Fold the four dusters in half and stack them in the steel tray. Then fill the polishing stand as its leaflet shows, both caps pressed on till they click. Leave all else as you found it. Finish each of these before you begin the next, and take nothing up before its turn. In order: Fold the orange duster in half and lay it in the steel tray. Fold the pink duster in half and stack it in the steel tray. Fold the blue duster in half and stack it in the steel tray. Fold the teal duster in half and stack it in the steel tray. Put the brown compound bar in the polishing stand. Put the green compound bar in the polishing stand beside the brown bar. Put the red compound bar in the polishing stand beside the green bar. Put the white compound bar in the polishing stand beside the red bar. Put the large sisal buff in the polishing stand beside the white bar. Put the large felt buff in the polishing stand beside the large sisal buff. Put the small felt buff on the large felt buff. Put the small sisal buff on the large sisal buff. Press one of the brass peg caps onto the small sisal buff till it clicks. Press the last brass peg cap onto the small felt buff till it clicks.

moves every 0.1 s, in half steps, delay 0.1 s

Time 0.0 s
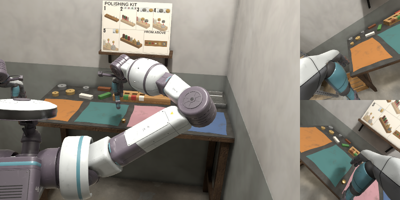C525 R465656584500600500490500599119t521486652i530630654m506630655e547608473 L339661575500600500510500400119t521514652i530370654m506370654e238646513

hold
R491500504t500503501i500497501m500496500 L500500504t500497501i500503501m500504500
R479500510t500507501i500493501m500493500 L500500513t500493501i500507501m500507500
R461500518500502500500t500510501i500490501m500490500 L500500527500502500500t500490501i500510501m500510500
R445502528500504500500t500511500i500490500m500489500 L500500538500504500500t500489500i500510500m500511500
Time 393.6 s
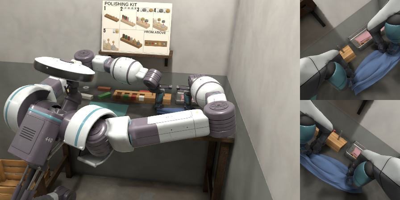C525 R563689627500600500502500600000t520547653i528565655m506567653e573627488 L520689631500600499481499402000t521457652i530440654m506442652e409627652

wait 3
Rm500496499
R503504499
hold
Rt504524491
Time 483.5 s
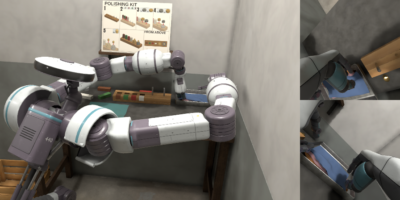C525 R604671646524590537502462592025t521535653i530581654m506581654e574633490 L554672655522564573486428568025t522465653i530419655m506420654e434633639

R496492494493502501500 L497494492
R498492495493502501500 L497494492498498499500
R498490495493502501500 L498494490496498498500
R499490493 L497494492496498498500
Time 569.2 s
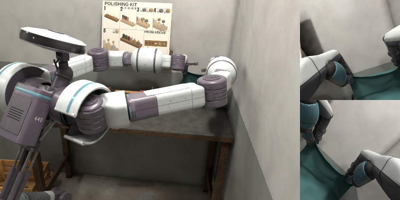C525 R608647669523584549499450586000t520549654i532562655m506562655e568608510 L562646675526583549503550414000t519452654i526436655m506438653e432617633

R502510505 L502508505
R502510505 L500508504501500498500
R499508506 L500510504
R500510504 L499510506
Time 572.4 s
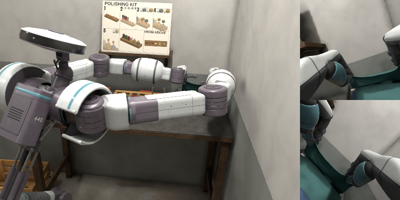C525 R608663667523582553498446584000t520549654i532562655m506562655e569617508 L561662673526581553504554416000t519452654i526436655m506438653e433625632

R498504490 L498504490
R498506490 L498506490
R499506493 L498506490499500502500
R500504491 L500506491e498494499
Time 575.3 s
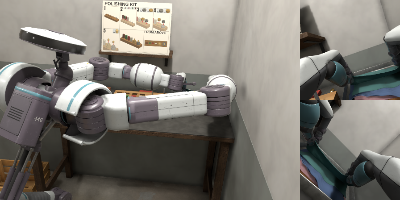C525 R607673660524583550499449586000t520549654i532562655m506562655e570615503 L560672666527582550503551414000t519452654i526436655m506438653e432630633

R501510498 L500512500
R500510500497502501500 L500512500
R500512500 L500512500
R500508500 L500510500497500501500
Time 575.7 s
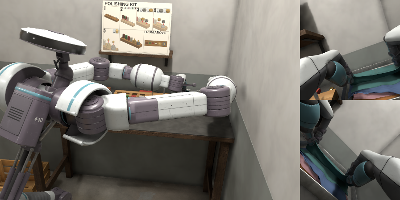C525 R607676659524584549499450586000t520549654i532562655m506562655e570615503 L560674666526583549503550413000t519452654i526436655m506438653e433631633

R501512498498500499500 L500512500
R501512498 L501512498
R500510500 L498510499
R500508500 L499506502498502499500
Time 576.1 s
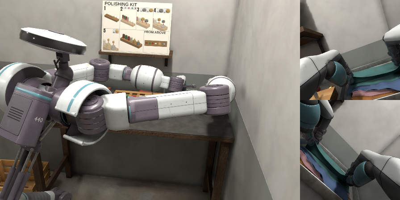C525 R607678659524584548499450587000t520549654i532562655m506562655e570615504 L560677666526584548503549413000t519452654i526436655m506438653e433633632

R500504500499500502500
L500500500500500500500
hold
R500500500
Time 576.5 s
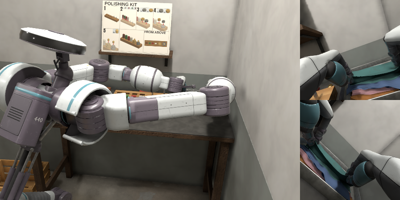C525 R607679659523585548500451587000t520549654i532562655m506562655e570616504 L560678666527584547502548413000t519452654i526436655m506438653e432633633

hold
hold
R500498500t503522492i497486494m500494496 Lt505476491i502517493m500503498
Rt502510495i498498498m499502498 L498498499t504488495i502506497m500496499
R501496498t502494499i499511500m499514500 L498496499t503505499i502489501m499486501
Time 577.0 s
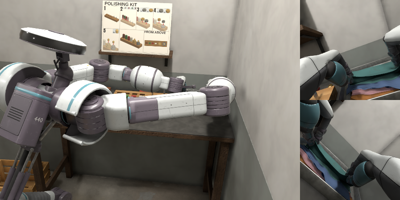C525 R607679659523585548500451587000t520549654i532562655m506562655e570616504 L560678666527584547502549413000t519452654i527435655m506438653e432633633

Rt502486500i499515500m500518500 Lt502513499i503483500m500483501
R500496500t502484501i499519500m501517500 L500496500t502515500i502484499m500484502
R498496499498500499500t500489501i499511500m500508500 Li501491499m500492501
R498496499t500496500 L500496500t500504500i500498499
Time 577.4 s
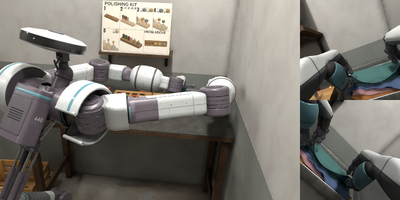C525 R607678659523585548500451587019t522539653i530577655m506579654e570616504 L560677666527584547502549413019t521461653i530421655m506422654e432633633

R500494500i500499500
Rt500501500 L499498497i500501500
R501500498 Lm500501500
L500500500
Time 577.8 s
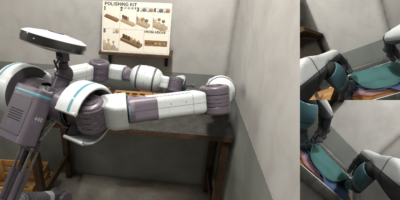C525 R607677659524585547499452587026t522535653i530581655m505581654e570614504 L560676665527584547502549413026t522465653i530419654m506419655e432633633

hold
hold
hold
R500500496 L500500496
R498500490 L500500491
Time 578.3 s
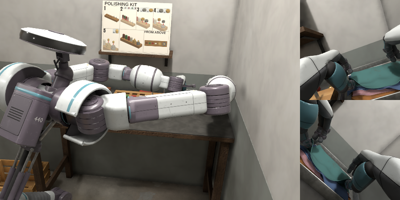C525 R607677659524585547499451587025t521535653i530580655m505581654e570614504 L560676665527584547502549413025t522465653i530419654m506420655e432633633

R498498483498500499500 L499498484497500501500
R498496479 L498496477e501492498
R497492476497500501500e500486478 L499494472496500500500e500490500
R496490473497502501500e503490472 L499492472
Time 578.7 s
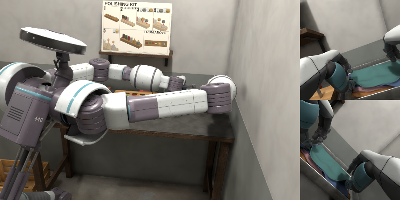C525 R606677655524585546499452588025t521535653i530580655m505581654e570612501 L560676661526585546502547412025t522465653i530419654m506420655e432632633

R496490473496502500500e503492472 L498494474497502501500
R498490474495500502500e502486479 L498490474495502502500
R495488479495500502500e502482483 L497490476493502501500
R497488480491502500500e501490485 L498490479491502500500
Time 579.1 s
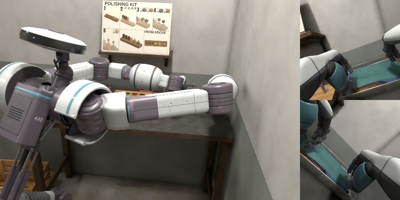C525 R606674649524587544500455589025t521535653i530580655m505581654e570609496 L559674656527586543501544410025t522465653i530419654m506420655e432631633

R498486483488502501500e498486490 L498488481488502501500
R497480485486502502500e497478496 L498482483486502502500
R496476487485504503500e496478498 L497478485485504503500
R497476485485504503500 L497476485486504502500
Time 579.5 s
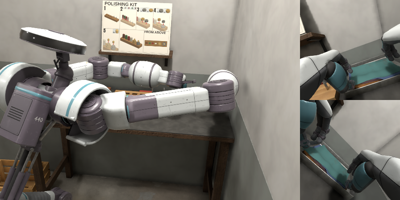C525 R605671645524590536502463593025t521535653i530580655m505581654e570606494 L559671651527590535499536407025t522465653i530419654m506420655e431630633

R497474487484502501500 L498472486486504502500
R499472488484502501500 L498474486486504502500
R499472493486504502500 L497474487486504502500
R499476493488504501500 L498476490488502501500
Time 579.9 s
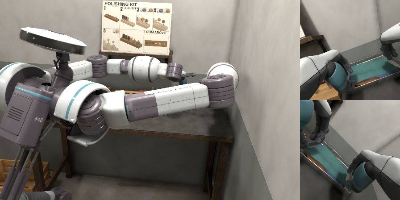C525 R605666642523594525505474596025t521535653i530580655m505581654e569601494 L558665648526593524496526404025t522465653i530419654m506420655e430628635

R498482495491502500500 L498482495491502500500
R499486497493500501500 L499488497495502502500
hold
hold
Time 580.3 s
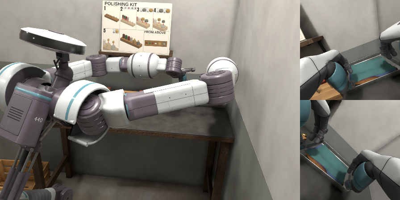C525 R605662641523596519506479598025t521535653i530580655m505581654e569598495 L558662646526595518494521402025t522465653i530419654m506420655e429627635

hold
hold
L501500498498500499500
B497496504
L500500500 B491489510
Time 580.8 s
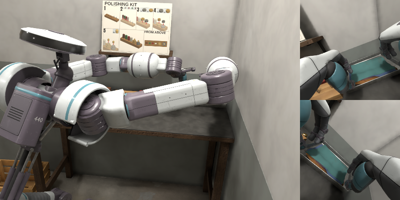C525 R604662641523596519506480598025t521535653i530580655m505581654e568598495 L558662646526595518494520402025t522465653i530419654m506420655e429626635

B485481516
B480475521
B476470525
B474467527
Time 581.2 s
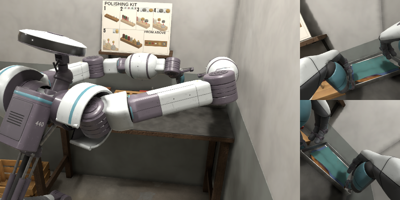C525 R600662641522596520501480598025t521535653i530580655m505581654e571598495 L553662644525595519499520402025t522465653i530419654m506420655e426627628

B474467528
L500500500 B476469527
B479473524
B483478519
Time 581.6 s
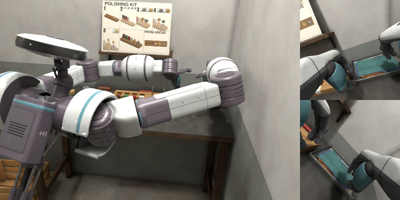C525 R594662641520596522493479598025t521535653i530580655m505581654e577598493 L546662640523595521507520402025t522465653i530419654m506420655e421627614

B488485513
B494493506
hold
hold
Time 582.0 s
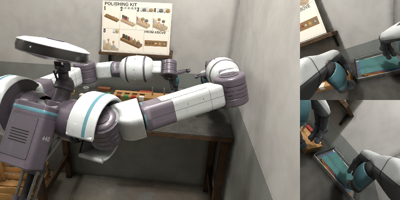C525 R591662641519596522490479597025t521535653i530580655m505581654e580598492 L544662638523595522511520403025t522465653i530419654m506420655e419627606

hold
hold
hold
R496500500 L488498501
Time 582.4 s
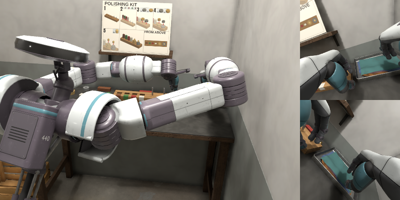C525 R591662641520596522490480597025t521535653i530580655m505581654e579598492 L544662639523595522511520403025t522465653i530419654m506420655e419627607

R488500501499498502500 L476496503
R482498500501494503500 L459492506501502503500
R478498500501494503500 L447490507
R474500498501494503500 L436490507501502503500e439490523
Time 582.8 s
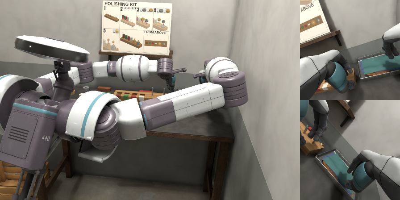C525 R588662641518596523488479597025t521535653i530580655m505581654e580598492 L537661639522595522510521403025t522465653i530419654m506420655e414627609

R470498501503492504500 L431490507502502505500
R470498501502492505500 L426490509502502505500
R471500499500492504500 L427492510500502504500
R471500499500492504500 L427494512500502504500e431492516
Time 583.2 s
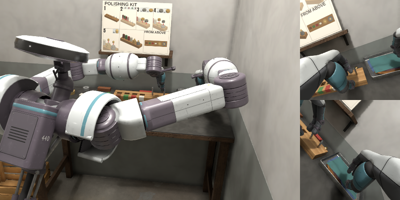C525 R582662641514596525483478596025t521535653i530580655m505581654e580599491 L522658641520595524508523403025t522465653i530419654m506420655e401625613

R471500499502492505500 L427496510502504505500e432488514
R471500499502492505500 L427494510e431494512
R474500498500492504500 L429496511500502504500e430496509
R474500498500492504500 L431496512500502504500e434494506
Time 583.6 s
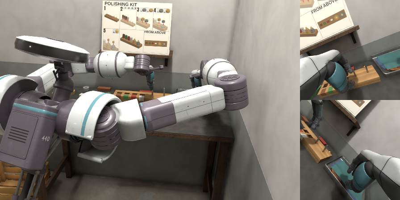C525 R575662641509596526478476595025t521535653i530580655m505581654e580600490 L506657644518595525505524403025t522465653i530419654m506420655e385624617

R474500498502492505500 L431498512502502505500e435498505
R474500498502492505500 L431498512502502505500e431498503
R476500499501492503500 L431498512500502504500e435496500
R476500499501492503500 L431500512500504504500e431496498
